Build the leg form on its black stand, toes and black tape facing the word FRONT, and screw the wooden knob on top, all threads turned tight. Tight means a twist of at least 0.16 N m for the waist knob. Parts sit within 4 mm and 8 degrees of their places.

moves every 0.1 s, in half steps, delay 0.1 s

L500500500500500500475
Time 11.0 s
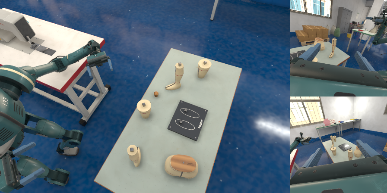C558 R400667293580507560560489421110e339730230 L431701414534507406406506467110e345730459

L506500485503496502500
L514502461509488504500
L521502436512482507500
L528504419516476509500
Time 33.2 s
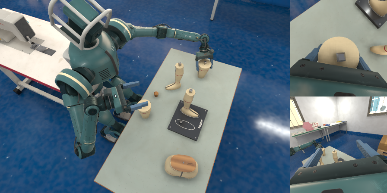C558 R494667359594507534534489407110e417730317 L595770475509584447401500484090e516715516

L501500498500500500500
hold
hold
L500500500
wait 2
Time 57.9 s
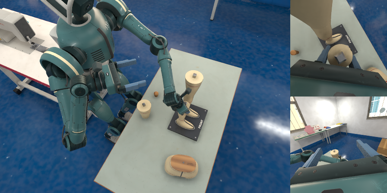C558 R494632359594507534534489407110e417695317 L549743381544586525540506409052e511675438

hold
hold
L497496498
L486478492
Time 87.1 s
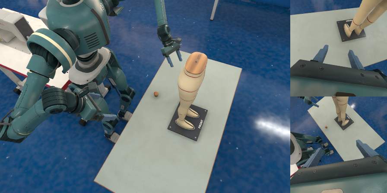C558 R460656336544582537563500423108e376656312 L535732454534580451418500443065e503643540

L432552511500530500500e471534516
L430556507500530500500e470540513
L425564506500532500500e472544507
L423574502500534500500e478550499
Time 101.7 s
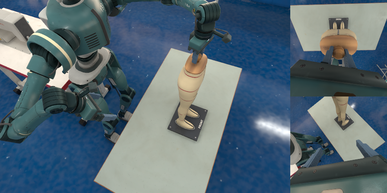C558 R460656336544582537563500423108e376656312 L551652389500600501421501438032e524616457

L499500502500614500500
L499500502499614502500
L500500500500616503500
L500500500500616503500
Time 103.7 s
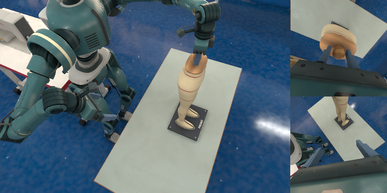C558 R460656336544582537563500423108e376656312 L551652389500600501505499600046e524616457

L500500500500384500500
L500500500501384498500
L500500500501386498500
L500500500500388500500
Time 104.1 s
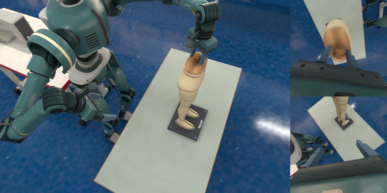C558 R460656336544582537563500423108e376656312 L551653389500600501429499570046e524616457

L500500500500386500500
L500500500500386500500
L500500500500386500500
L500500500500386500500
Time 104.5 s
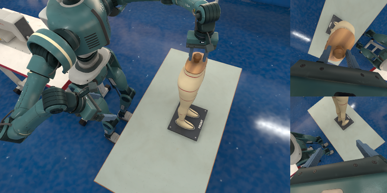C558 R460656336544582537563500423108e376656312 L551653389500600501400500494046e524616457

L500500500500388500500
L500500500500388500500
L500500500501386498500
L499500502501386498500
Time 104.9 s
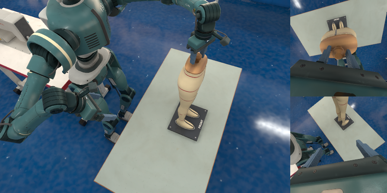C558 R460656336544582537563500423108e376656312 L551652389500600501437500422046e524616457

L500500500500386500500
L500500500500384500500
L500500500500384500500
L500500500500386500500
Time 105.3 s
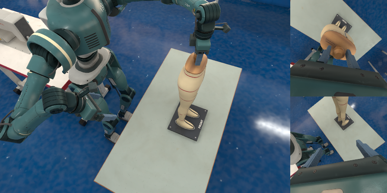C558 R460656336544582537563500423108e376656312 L551653389500600501516501401046e524615457

L500500500500386500500e501506498
L500500500500386500500
L500500500500388500500
L500500500500412500500
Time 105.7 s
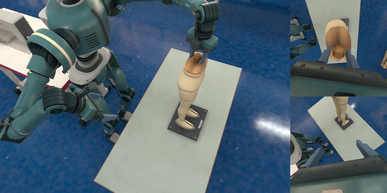C558 R460656336544582537563500423108e376656312 L551653389500600500584500445046e524616457

L500500500500456500500
hold
L500500500502498501500
L500500500502500501460
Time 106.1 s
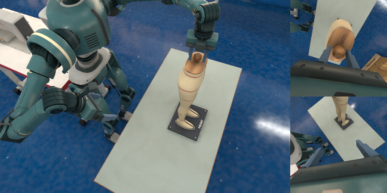C558 R460656336544582537563500423108e376656312 L551653389500600501596500473046e524616457

L500500500500500500460
L500500500498500499460
L500500500500500500466
hold
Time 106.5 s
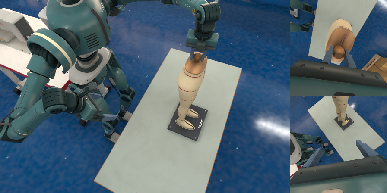C558 R460656336544582537563500423108e376656312 L551653389500600501596500473033e524616457

hold
L500500500500526500500
L500500500500570500500
L500500500500602500500
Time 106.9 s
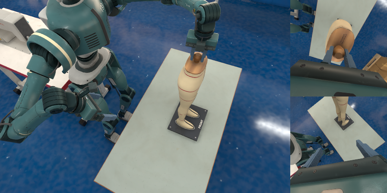C558 R460656336544582537563500423108e376656312 L551653389500600501592501460032e524616457

L500500500500612500500
L500500500500614500500
L500500500499616502500
L500500500499614502500
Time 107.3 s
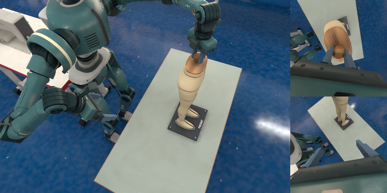C558 R460656336544582537563500423108e376656312 L551653389500600501534501406032e524616457

L500500500499614502500
L500500500500616500500
L500500500500614500500
L500500500499614502500
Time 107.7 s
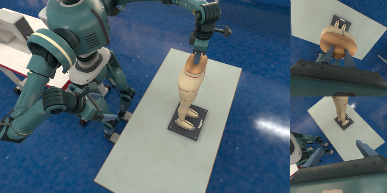C558 R460656336544582537563500423108e376656312 L551653389500600501452501412032e524616457

L500500500499612502500
L500500500499614502500
L500500500499614502500
L498500499499614502500
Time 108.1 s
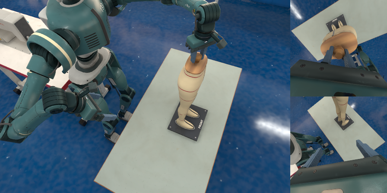C558 R460656336544582537563500423108e376656312 L551653390500600501403500476032e524616457

L498500499499614502500
L500500500499614502500
L500500500499616502500
L498500499502614501500
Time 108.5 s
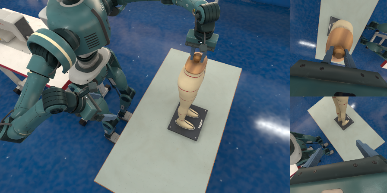C558 R460656336544582537563500423108e376656312 L551653389500600501417500556032e524616457

L500500500502614501500
L499500502502614501500
L499500502502614501500
L499500502502614501500
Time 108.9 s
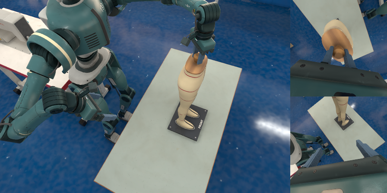C558 R460656336544582537563500423108e376656312 L551653389500600501486500599032e524616457

L500500500502614501500
L500500500502590501500
L500500500500546500500
L499500502500512500500
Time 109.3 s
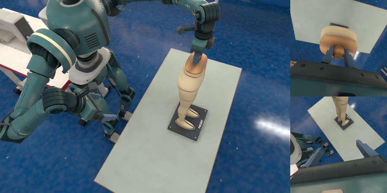C558 R460656336544582537563500423108e376656312 L551653389500600501554500584032e524616457

hold
L500500500
hold
L500500500500500500514
hold
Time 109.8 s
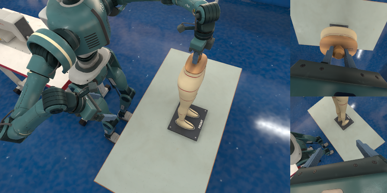C558 R460656336544582537563500423108e376656312 L551653389500600501555500584032e524616457

hold
hold
L500500500500474500500
L500500500500430500500
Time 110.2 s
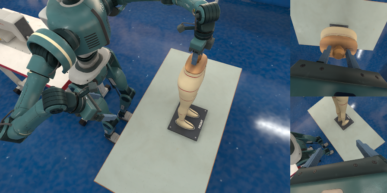C558 R460656336544582537563500423108e376656312 L551653389500600500554500584046e524616457

L500500500500398500500
L500500500500388500500
L500500500500386500500
L500500500500386500500
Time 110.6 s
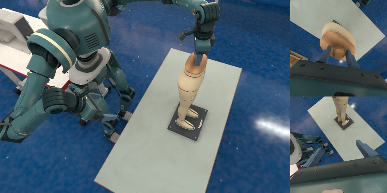C558 R460656336544582537563500423108e376656312 L551653389500600501483499599046e524616457

L500500500500388500500
L500500500500384500500
L500500500500386500500
L500500500500386500500
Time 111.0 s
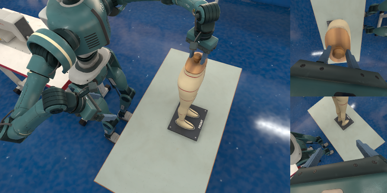C558 R460656336544582537563500423108e376656312 L551653389500600501416500554046e524616457

L500500500500388500500
L500500500500386500500
L500500500500386500500
L500500500502386501500
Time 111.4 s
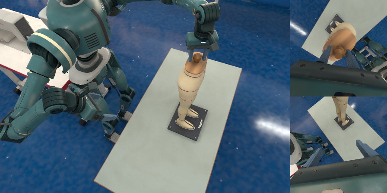C558 R460656336544582537563500423108e376656312 L551653389500600500403500475046e524616457

L500500500502384501500
L500500500501384498500
L500500500501386498500e500506500
L500500500500386500500
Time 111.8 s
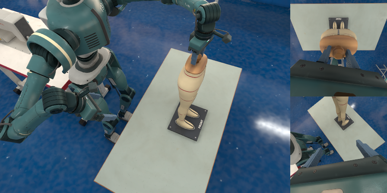C558 R460656336544582537563500423108e376656312 L551653389500600501455501411046e524616457

L500502500500386500500
L500500500500386500500
L500500500500386500500
L500498500501386498500
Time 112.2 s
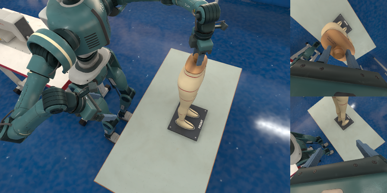C558 R460656336544582537563500423108e376656312 L551653389500600501536501407046e524616457

L500500500501386498500
L500500500500386500500
L500500500500412500500
L500500500500454500500
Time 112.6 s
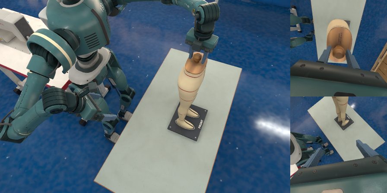C558 R460656336544582537563500423108e376656312 L551653389500600501593500462046e524616457

hold
hold
L500500500500500500460
L500500500500500500460
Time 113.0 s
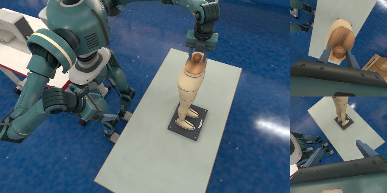C558 R460656336544582537563500423108e376656312 L551653389500600501596500473046e524616457

L500500500500500500460
L500500500500502500463
hold
hold
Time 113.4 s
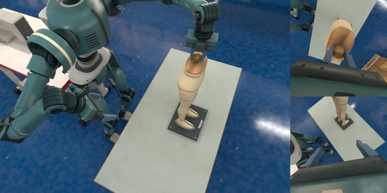C558 R460656336544582537563500423108e376656312 L551653389500600501596500472032e524616457

L500500500500524500500
L500500500500568500500
L500500500500602500500
L500500500500614500500
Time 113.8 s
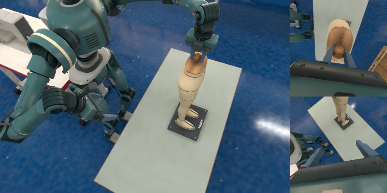C558 R460656336544582537563500423108e376656312 L551653389500600501576500436032e524616457

L500500500500616500500
L500500500502614501500
L500500500502614501500
L500500500500614500500
